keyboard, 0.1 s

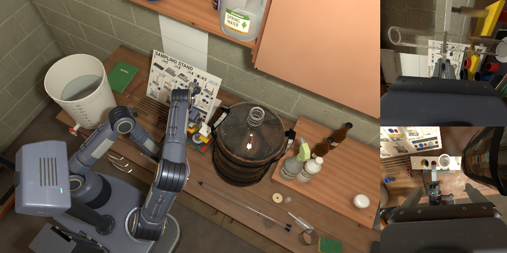R -34 1107 618, 9 98 15, 84 0 -55, 109. L -38 1277 689, 63 -1 78, 2 100 -1, 8. Base. Camera 1448, -2 89 46, 100 2 0

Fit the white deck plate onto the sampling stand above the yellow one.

L> f2 x8
